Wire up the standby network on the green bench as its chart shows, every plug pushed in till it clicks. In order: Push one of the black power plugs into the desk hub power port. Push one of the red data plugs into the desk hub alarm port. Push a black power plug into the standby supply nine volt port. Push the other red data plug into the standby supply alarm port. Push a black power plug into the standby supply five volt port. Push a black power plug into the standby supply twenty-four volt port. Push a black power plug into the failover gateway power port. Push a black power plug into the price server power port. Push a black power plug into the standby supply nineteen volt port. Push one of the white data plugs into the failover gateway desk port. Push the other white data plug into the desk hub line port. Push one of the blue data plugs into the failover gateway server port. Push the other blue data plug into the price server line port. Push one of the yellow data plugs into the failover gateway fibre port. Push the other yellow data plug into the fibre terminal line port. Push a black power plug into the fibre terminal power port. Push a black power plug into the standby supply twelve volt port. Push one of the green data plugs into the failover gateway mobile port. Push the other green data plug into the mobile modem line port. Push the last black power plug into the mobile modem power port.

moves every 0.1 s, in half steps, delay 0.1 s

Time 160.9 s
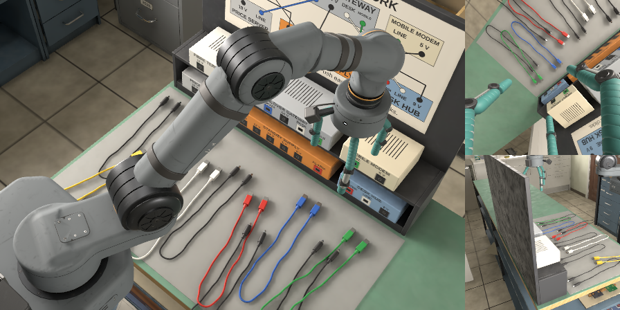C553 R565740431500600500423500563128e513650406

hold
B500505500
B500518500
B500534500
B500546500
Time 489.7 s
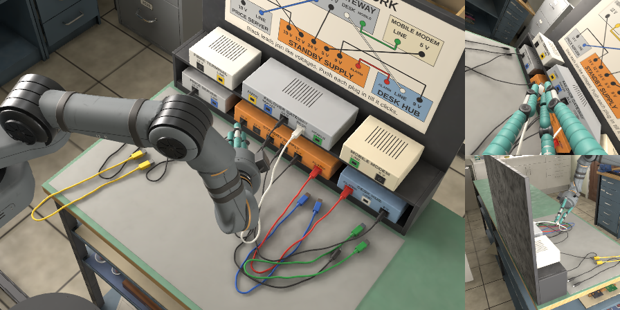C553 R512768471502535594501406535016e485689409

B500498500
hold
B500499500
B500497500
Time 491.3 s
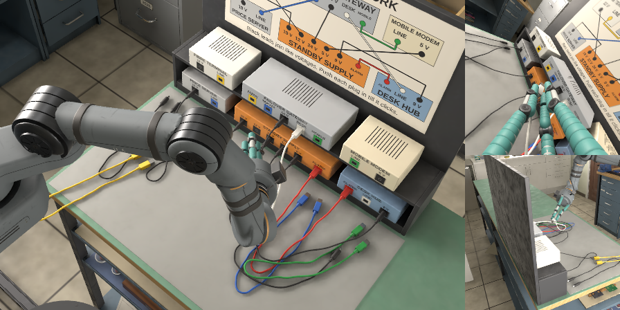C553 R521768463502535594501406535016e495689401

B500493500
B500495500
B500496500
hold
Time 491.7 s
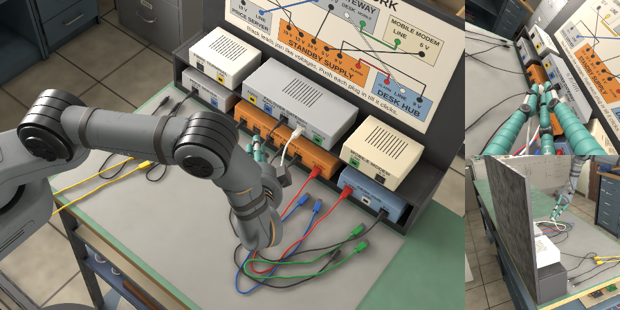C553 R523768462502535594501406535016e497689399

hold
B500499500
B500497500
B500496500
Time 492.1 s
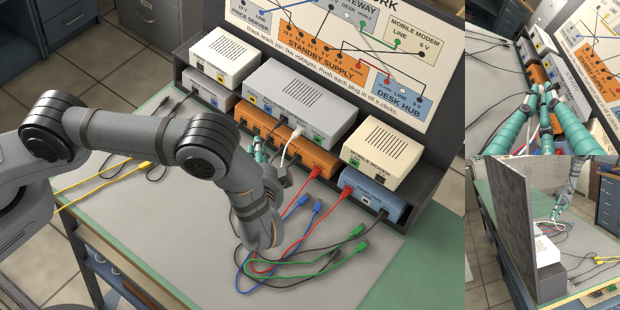C553 R524768461502535594501406535016e497689399

B500494500
B500493500
B500492500
B500491500
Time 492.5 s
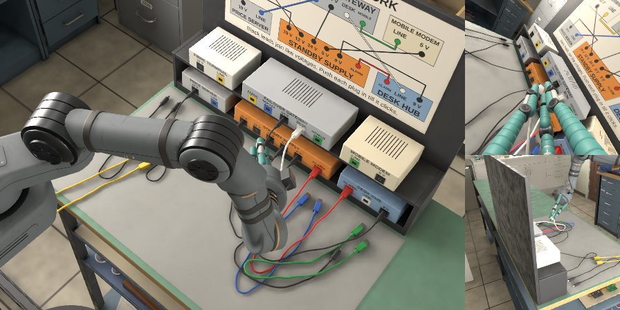C553 R525768460502535594501406535016e499689398

B500490500
B500490500
B500490500
B500490500
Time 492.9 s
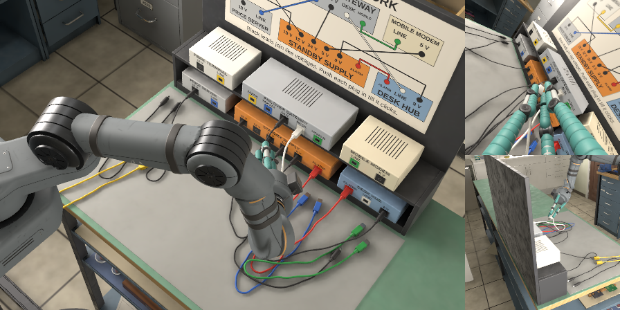C553 R529768457502535594501406535016e503689394

B500490500
B500491500
B500491500
B500493500
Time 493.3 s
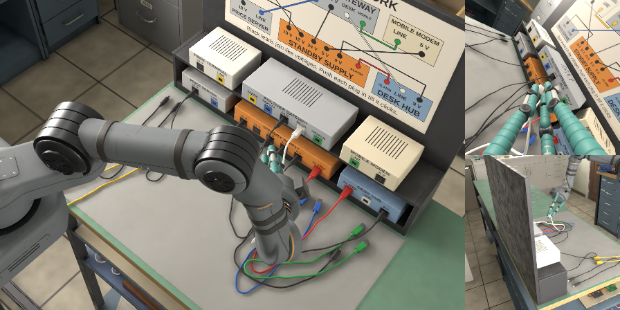C553 R532768454502535594501406535016e506689392

B500494500
B500496500
B500497500
hold
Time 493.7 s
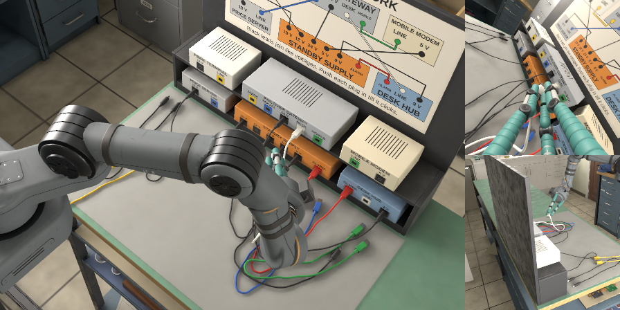C553 R534768453502535594501406535016e507689391

B500499500
B500498500
B500496500
B500495500
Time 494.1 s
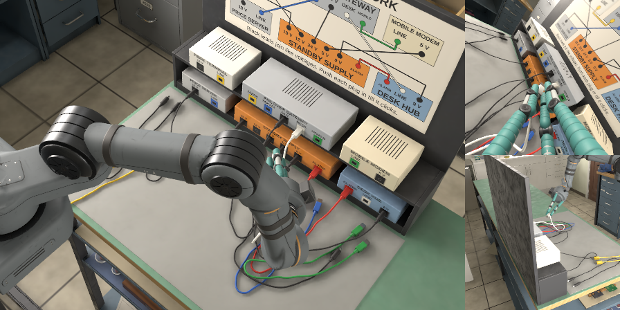C553 R534768452502535594501406535016e508689390

B500493500
B500492500
B500491500
B500491500
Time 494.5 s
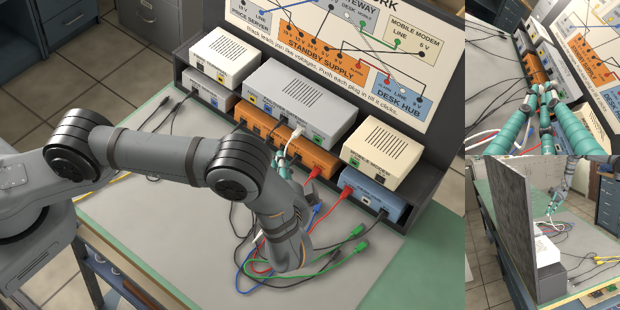C553 R537768451502535594501406535016e510689388

B500490500
B500490500
B500489500
B500490500
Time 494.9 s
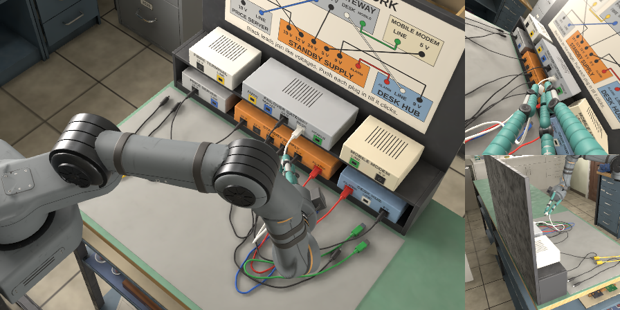C553 R540768448502535594501406535016e513689386

B500491500
B500492500
R499500502 B500492500
B500493500
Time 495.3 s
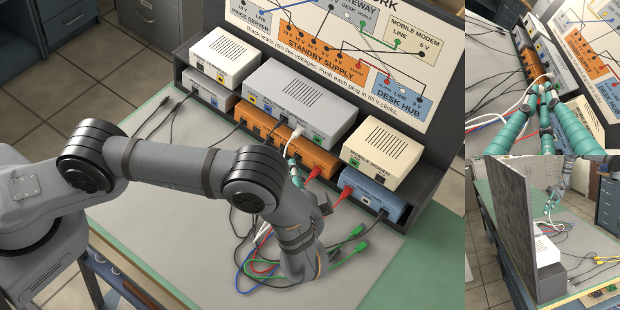C553 R543768445502535594501406535016e517689383

B500495500
B500497500
hold
B500499500
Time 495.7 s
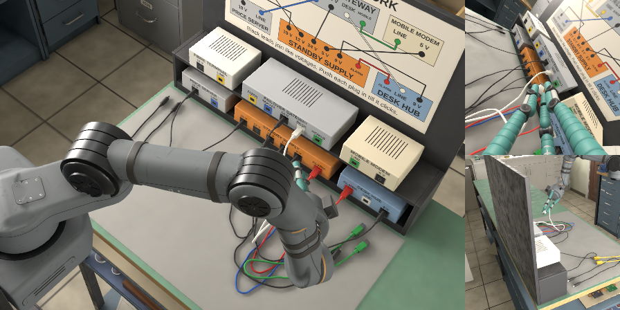C553 R545768444502535594501406535016e518689382

B500497500
B500494500
B500492500
B500491500
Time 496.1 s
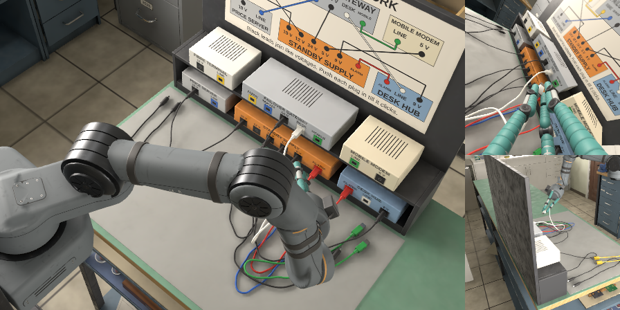C553 R546768443502535594501406535016e520689380

B500493500
B500496500
hold
hold
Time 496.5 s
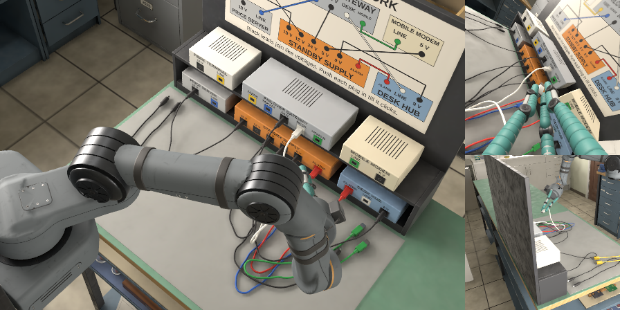C553 R548768441502535594501406535016e521689379

hold
hold
hold
hold
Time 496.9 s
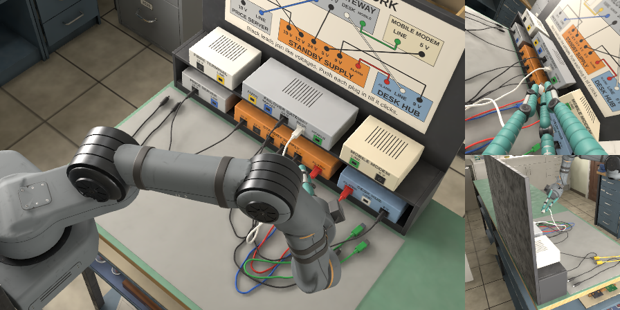C553 R548768441502535594501406535016e521689379

hold
R512512497500508500500
R528526491500518500500
R543540489500526500500
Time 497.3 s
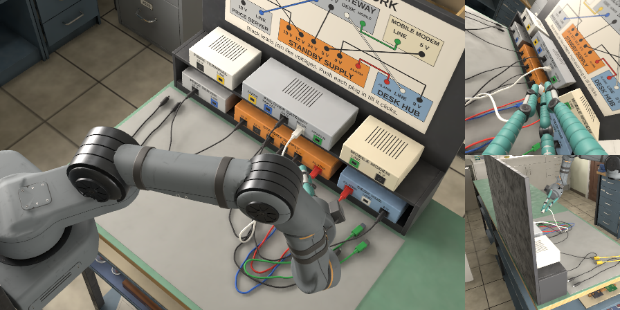C553 R550770441505534594503406534016e521691378

R551546486500530500500
R553550485498534499500
R554552483498536499500
R554552483498536499500
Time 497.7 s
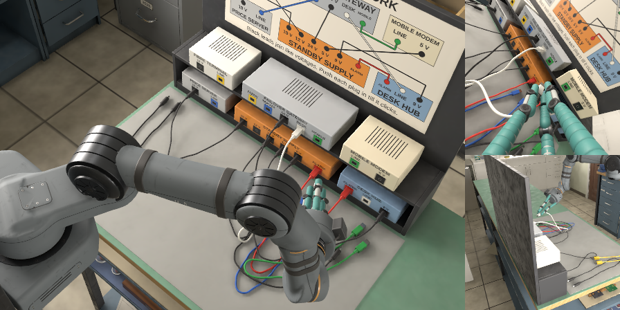C553 R560780438526534590510406533016e521700378

R557550482498536499500
R557550482498536499500
R555550486498534499500
R553548494498532499500
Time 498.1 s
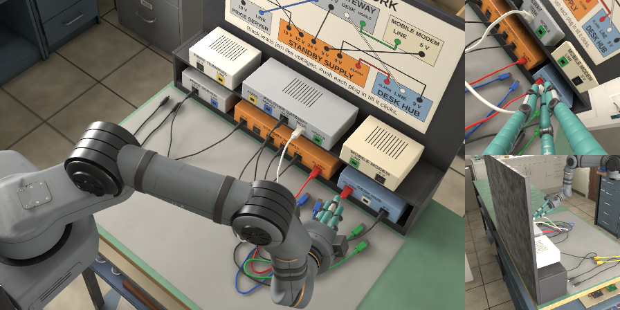C553 R572791434548534581517406529016e520710380

R551542504500526500500
R542530515499516502500
R529518522497508501500
R517508516
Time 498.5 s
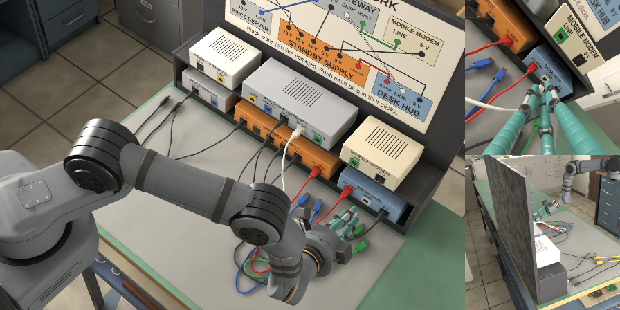C553 R582799436559534574522406526016e520717387

R507502508
hold
hold
hold
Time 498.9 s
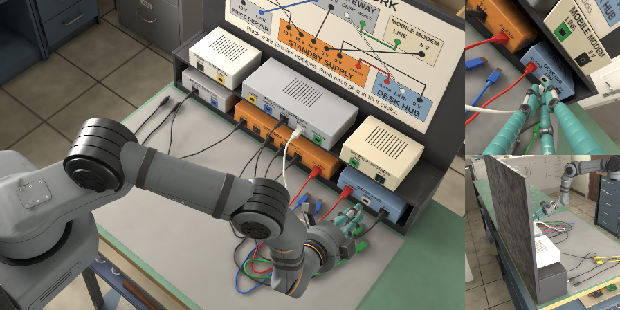C553 R583799437560535573522406527016e520717388

hold
R500500500
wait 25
R507500510497502503500
R512498517494506504500
R512498521
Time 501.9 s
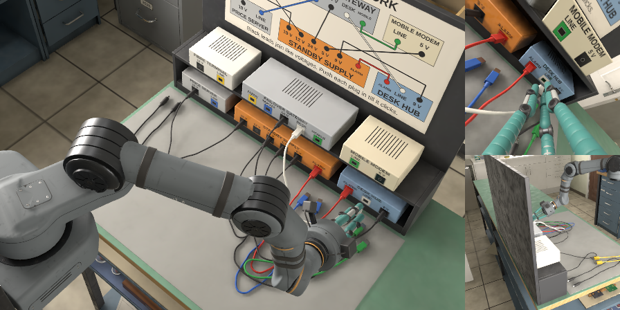C553 R585799439560537571524407528016e520716390

R509500515
R508500510
R507500508
R507500508
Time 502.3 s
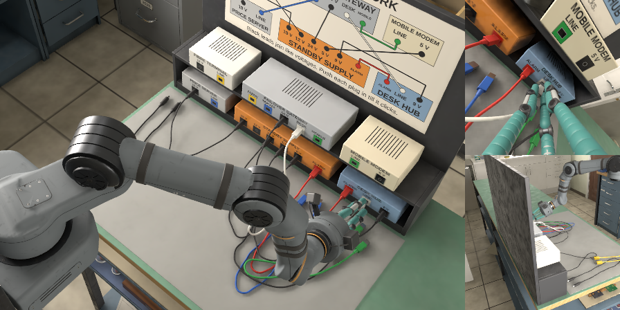C553 R587799442561537570524407528016e521716393

R508502510
R511502514
R515502516
R515502516499500502500
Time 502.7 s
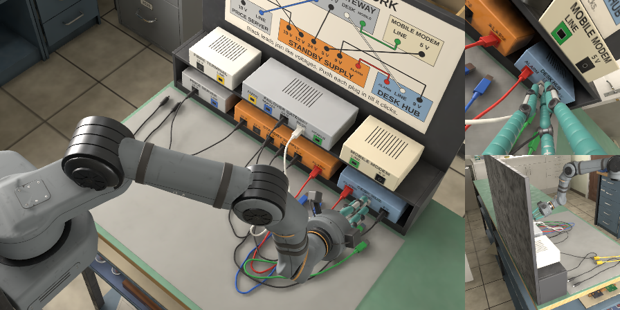C553 R587799443561537570524407528016e521716394

R516502518
R519502522
R521502525
hold
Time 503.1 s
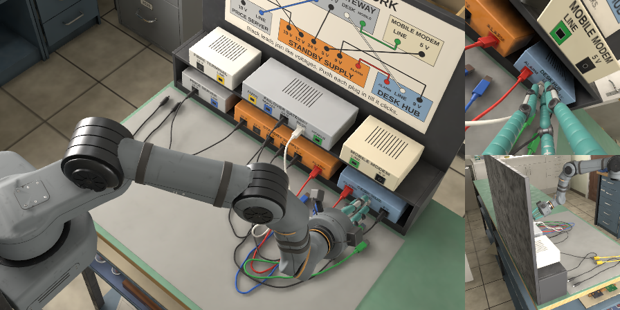C553 R588799444560540570526408529017e521715396

hold
hold
hold
R508500510
R503500503
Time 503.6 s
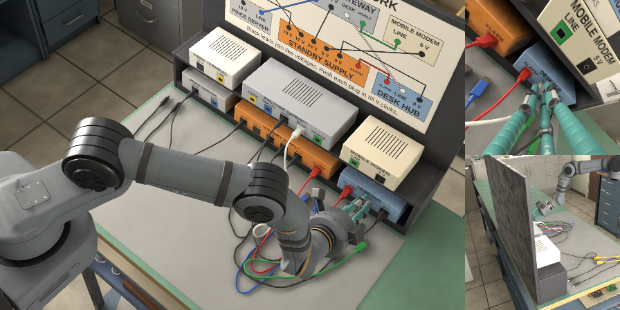C553 R588799444560539570526408529016e521716395

R500500500
R497500497
hold
hold
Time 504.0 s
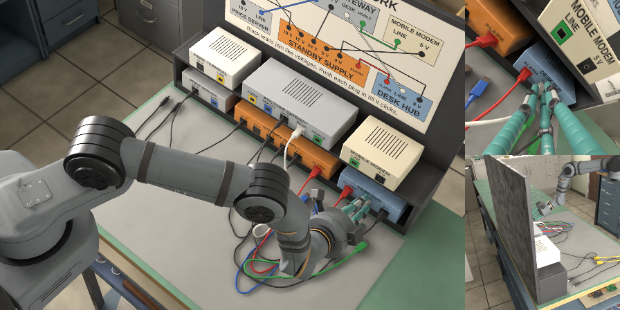C553 R588799444561538570525407529016e521716395

hold
hold
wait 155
R498498495500500500512
hold
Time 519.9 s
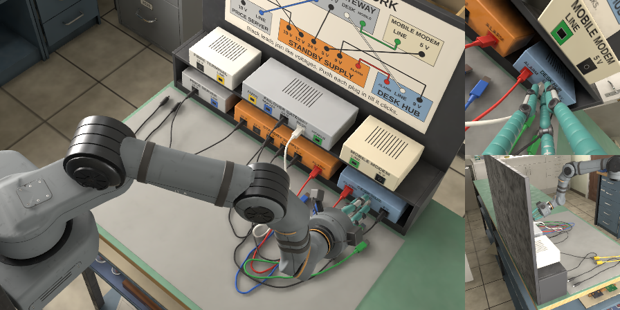C553 R588799444561538570525407528017e521716395

hold
hold
hold
R490496489
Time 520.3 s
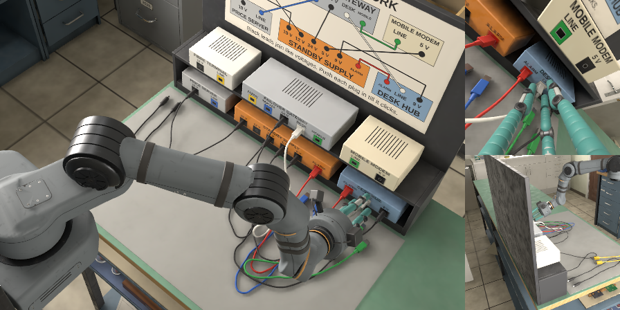C553 R588799443561538570525407528029e521716394

R474486470
R457476460500494500500
R438470463503484499500
R428470476503476499500
